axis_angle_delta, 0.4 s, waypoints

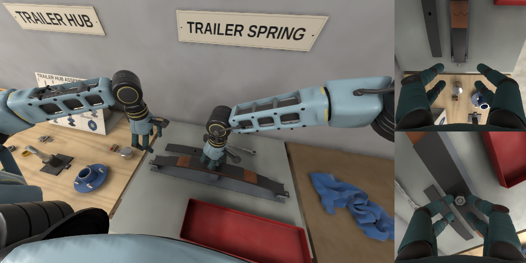R 387 16 138, 0 0 -100, -86 51 0, 22, tips 19 -19 131, 19 19 131, -19 19 131, -19 -19 131. L 376 258 211, 0 0 -100, -100 0 0, 57, tips 19 37 131, 19 -36 131, -19 -36 131, -19 37 131. Base. Camera 129 20 611, 63 15 -76, 23 -97 0

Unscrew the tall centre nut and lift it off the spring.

right position: 0.7 -0.7 0.0; rotation: 0.00 -0.01 -1.00 31.3; gripper: 0.0; thumb: 0.0 0.8 -0.2; index: 0.0 -0.9 -0.2; middle: 0.0 -0.9 -0.2; ring: 0.0 1.0 -0.2
left position: 0.0 0.0 0.0; rotation: -0.71 0.69 0.11 0.1; gripper: 5.8; thumb: 0.0 0.0 0.0; index: 0.0 0.0 0.0; middle: 0.0 0.0 0.0; ring: 0.0 0.0 0.0
